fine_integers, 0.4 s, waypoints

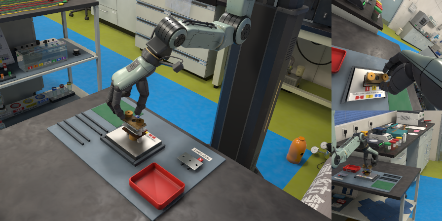R 579 -16 114, 0 1 -100, 91 -42 -1, 30, tips 20 31 149, 31 80 150, 8 80 149, -13 49 79. Base. Camera 1066 585 641, -61 -57 -56, -71 70 8
57924,-1614,11432,-26380,-16945,4,3035,1989,3095,14863,3087,8049,14982,842,8030,14944,-1336,4883,7923,0,0,0

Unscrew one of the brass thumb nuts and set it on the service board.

58089,-1563,11448,-29944,-9329,42,3009,2010,3068,14863,3089,8020,14946,843,8018,14942,-1334,4880,7896,3,0,4
